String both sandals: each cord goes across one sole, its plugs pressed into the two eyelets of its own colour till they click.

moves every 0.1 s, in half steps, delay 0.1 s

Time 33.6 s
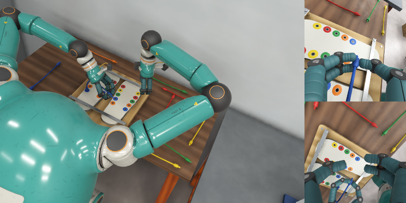C549 R523699443500600500514500401032t500475630i512524631m488524631e574645388 L493719444560573466478474406004t500515630i512494631m488493631e388671490

Lt500493496i500505497m500504497
Lt500496499i500503499m500502500
Lt500496499i500504499m500503500
L499500503498498501500e497492499
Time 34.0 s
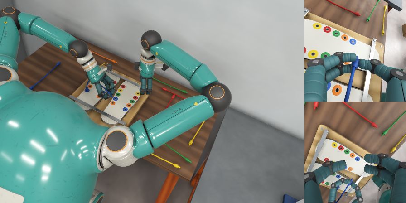C549 R523699443500600500514500401032t500475630i512524631m488524631e574645388 L493719444560573466478474406002t500513628i512494630m488494629e388671490

L499498514495488515500i500505498m500504499
L499496529492476533500t500495498
L498494539492468545500
L496492544493462551500
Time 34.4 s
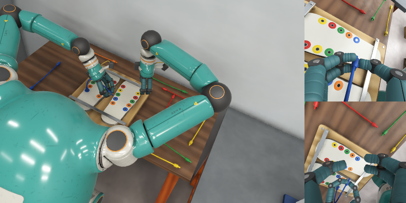C549 R523699443500600500514500401032t500475630i512524631m488524631e574645388 L492719447554578468490468406001t500513629i512494631m488495630e390667490

L496492547494458552500
L496492547498456550500i500506497m500504498
L495492545501454548500e558456488
L494494541506452548500e559456485
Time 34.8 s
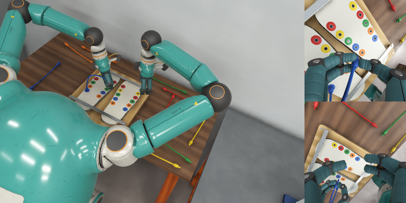C549 R523699443500600500514500401032t500475630i512524631m488524631e574645388 L491717457529593476531467411001t500513629i512494631m488495631e401659489

L488504526509452546500i500505498e558462484
L480516510512452544500
L476528491513454541500
L475536482514460536500
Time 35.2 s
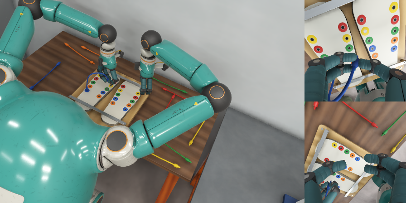C549 R523699443500600500514500401032t500475630i512524631m488524631e574645388 L487718463502599487569489428001t500513629i512495631m488495631e413651486

L480538482512474523500
L488534484507486512500
L495522491
hold
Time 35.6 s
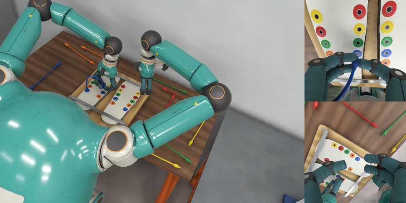C549 R524699443500600500514500401032t500475630i512524631m488524631e574645388 L483726459485599494583509445001t500513629i512495631m488495631e422651484

L500500500
hold
L500500500498500501500
L500508500497500507500
L502514499496500512500
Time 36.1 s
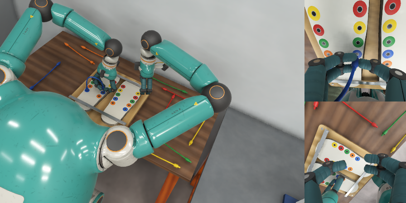C549 R523699443500600500514500401032t500475630i512524631m488524631e574645388 L482727459485599493583509445001t500513629i512495631m488495631e422651484

L500516496497500511500
L496514493499500505500
L495512496
L500510500
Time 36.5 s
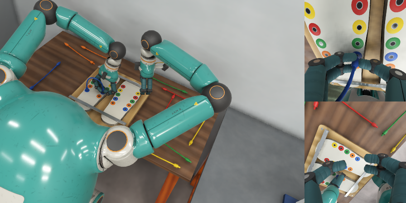C549 R524699443500600500514500401032t500475630i512524631m488524631e574645388 L482730458478597491582514445001t500513629i512495631m488495631e426654484

L503512501
L502514499i500506496
Lt500495498i500507496m500503498
Lt500494497i500506497m500504497
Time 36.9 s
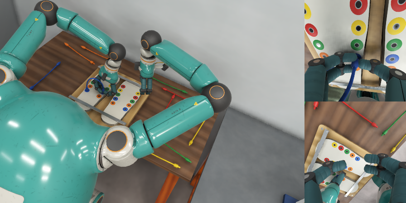C549 R523699443500600500514500401032t500475630i512524631m488524631e574645388 L482732458478597491582514445000t500513629i512495630m488496630e426655484

hold
hold
Li500505498m500503498
Lt500497499i500500499m500498500
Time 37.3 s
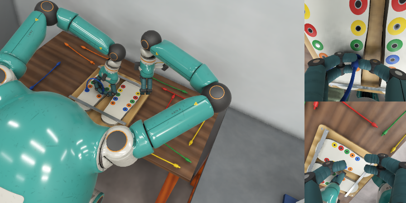C549 R523699443500600500514500401032t500475630i512524631m488524631e574645388 L482732458478597491582514445000t500512628i512495630m488496629e426655484

Lt500501501i500494501m500493501
Lt500502501i500493501m500491501
Li500493501m500492501
Lt500502501i500494501
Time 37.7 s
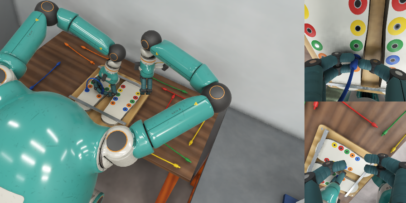C549 R524699443500600500514500401032t500475630i512524631m488524631e574645388 L482733458478597491582514445007t500513629i512489630m488489630e426655484

Li500497501
Lt500502502i500500501m500501500
L500498500501500497500i500501500m500501500
L501492502502500492500t500502502
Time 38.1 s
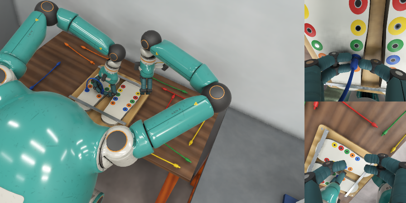C549 R523699443500600500514500401032t500475630i512524631m488524631e574645388 L482732458478597491582513445010t500514629i512486631m488486631e426655484

L501480502508500481500
L501468502514500466500t500500499
L500470500513500467500t500499499e447468501
L500484500
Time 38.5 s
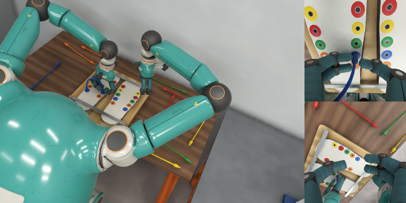C549 R524699443500600500514500401032t500475630i512524631m488524631e574645388 L483728459496600498584502446011t500515630i512486631m488487631e419651485

L503496501502500496500
hold
L500500500
L497500499503500505500t500495500i500505500m500505500
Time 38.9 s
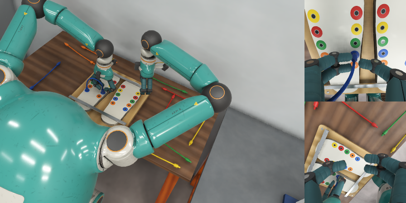C549 R524699443500600500514500401032t500475630i512524631m488524631e574645388 L483727459500600500584500446011t500515629i512486631m488487631e416649485

L499500498509500515500
L502498499509500515500i500505500m500505500
L500500500505500509500t500496500i500505500m500505500
L498500501t500496500i500505500m500505500
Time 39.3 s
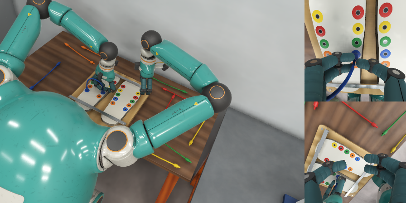C549 R524699442500600500514500401032t500475630i512524631m488524631e574645388 L483726459492600505583510446001t500510630i512491631m488492631e421647483

Lt500496500i500505500m500505500
L500504500t500496500i500505500m500505500
L502512499t500495500i500505500m500505500
L502520499m500504499
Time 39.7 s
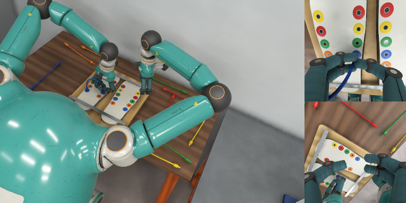C549 R523699443500600500514500401032t500475630i512524631m488524631e574645388 L483727459491599506583510446000t500506630i512497631m488497631e422647483

L504526500t500498500i500501499m500501499
L504532500t500500499i500504498m500503498
L502538499t500498499i500506497m500505497
L500532500t500496499i500507497m500506497
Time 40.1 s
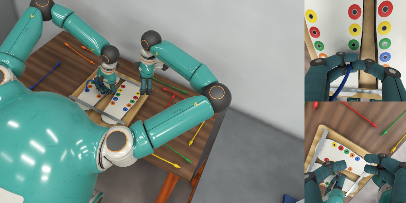C549 R523698442500600500514500401032t500475630i512524631m488524631e574645388 L484730458492599506583510446000t500503626i512497630m488499630e424649483

L498530501
Lt500498502
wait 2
L497512502t500501504i500503498m500501500
L497500502497500499500t500510506i500493500m500491502
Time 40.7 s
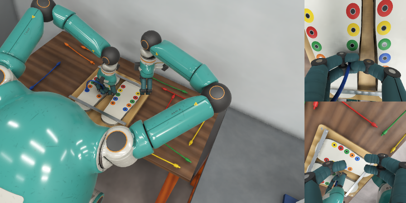C549 R523699442500600500514500401032t500475630i512524631m488524631e574645388 L485731458492599506583510446000t500501623i512498630m488500628e424650483

L490488503492500491500t500520507i500483500m500480502
L487478506490500483500t500522506i500478501
L490480503492500486500t500518503i500483501m500482502
L500488504e484492500
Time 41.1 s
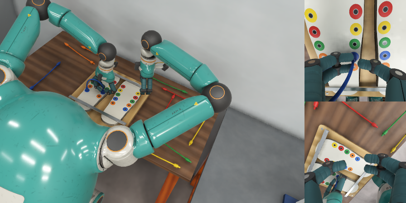C549 R524699443500600500514500401032t500475630i512524631m488524631e574645388 L483728459498600502584503446014t500517629i512485630m488486630e418650485

L517488520t500503500e501492497
L529478541t500501500
L532452549
L527424545
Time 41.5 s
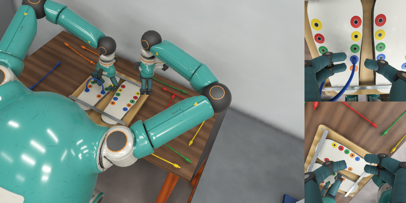C549 R524699442500600500514500401032t500475630i512524631m488524631e574645388 L486724463500600500584500445032t500525630i512476631m488476631e417649485

L510408536500496500500
R500500500 L488412535500488500500
L459452553500476500500e450478498
L436496576500464500500e431496506
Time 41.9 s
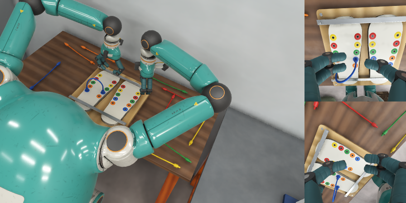C549 R524698443500600500514500401032t500475630i512524631m488524631e574645388 L488706472500600500586500449032t500526630i512476631m488476631e414643483

L425522585500460500500
L425528585500460500500
L425528585501458502500
L426526587501458502500
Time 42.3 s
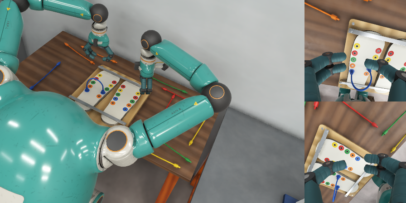C549 R523698443500600500514500401032t500475630i512524631m488524631e574645388 L473708489500600499597499475032t500526630i512476631m488476631e398645485

L428526586500460500500e445514498
L428528586500460500500
L428526586503460501500
L425526585501458502500
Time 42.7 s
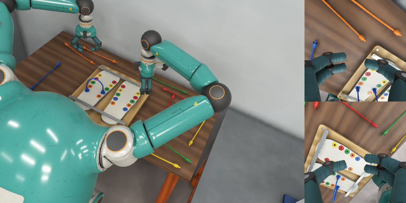C549 R523698443500600500514500401032t500475630i512524631m488524631e574645388 L457714508501600499600500506032t500526630i512476631m488476631e386649485

L427526584500458500500
L428526586501460502500
L428526586501460502500e488514500
L430528582502462499500e495512503
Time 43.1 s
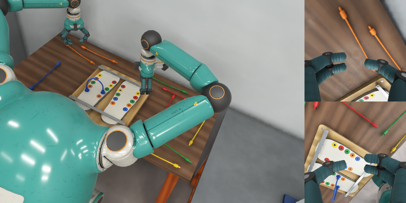C549 R523698443500600500514500401032t500475630i512524631m488524631e574645388 L440720527500600499593500537032t500526630i512476631m488476631e379654485

L443536567502468499500e499518505
L460546545501478502500e504522507
L479548524501488502500e504524507
L495540508
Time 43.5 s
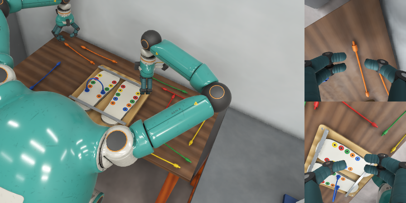C549 R523699443500600500514500401032t500475630i512524631m488524631e574645388 L427728541500600499581500558032t500526630i512476631m488476631e379658486

L501522502
hold
hold
hold
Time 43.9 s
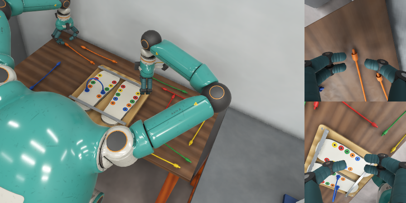C549 R523698443500600500514500401032t500475630i512524631m488524631e574645388 L426733542500600500580500560032t500526630i512476631m488476631e379660486

L498516501500502500500t500494500i500505500m500505500
L497530502500504500500
L497534502t500495500i500505500m500505500
L498526501t500497500i500505500m500505500
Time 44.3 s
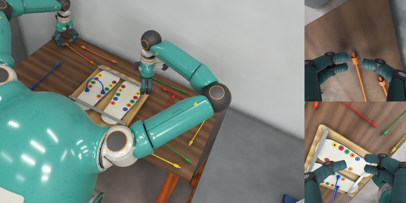C549 R523698443500600500514500401032t500475630i512524631m488524631e574645388 L426738543500600500581500558023t500521630i512480631m488480631e379662487

L500514500i500505500m500505500
Lt500498500i500505500m500505500
Lt500497500i500505500m500505500
Lt500496500i500505500m500505500
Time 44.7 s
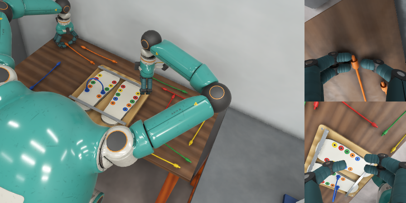C549 R523698443500600500514500401032t500475630i512524631m488524631e574645388 L426740543500600500581500558015t500518630i512486631m488485631e380663487

Lt500496500i500505500m500505500
Lt500496500i500505500m500505500
Lt500501500i500500499m500506500
Lt500498498i500502498m500502498
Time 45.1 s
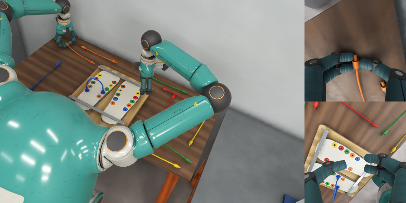C549 R523698443500600500514500401032t500475630i512524631m488524631e574645388 L426740543500600500581500558008t500515630i512490631m488490631e380663487

Lt500496496i500503497m500503497
Lt500493496i500505498m500503497
hold
Lm500505498
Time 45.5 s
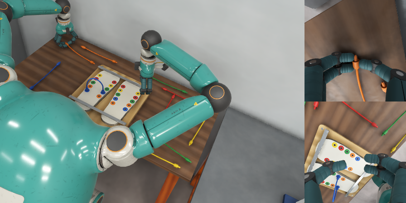C549 R523699443500600500514500401032t500475630i512524631m488524631e574645388 L426740543500600500581500558006t500514629i512491630m488491630e380663487

Lt500494497i500505498
hold
Lm500506497
hold
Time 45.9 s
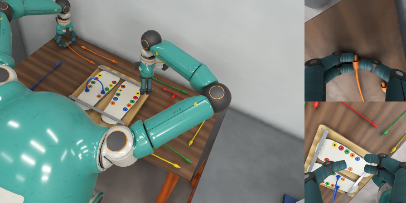C549 R523698443500600500514500401032t500475630i512524631m488524631e574645388 L426740543500600500581500558006t500514629i512491630m488491631e380663487

R502504511500502496500t500495500i500505500m500505500 L500488500
R505510535497506488500 L502462499
R506514548494508483500 L505432497
R506514548496506481500e466492553 L511408491
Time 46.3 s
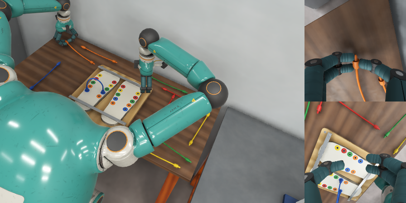C549 R524700447505600498511498401040t500471630i512528631m488528631e572645391 L426735542500600500581500558006t500514629i512491630m488491631e379662487

R505510535498504485500 L519394481
R502504515 L526390473500498500500
L531394463501494502500e506452487
R500502500 L537400450502490503500e508452486
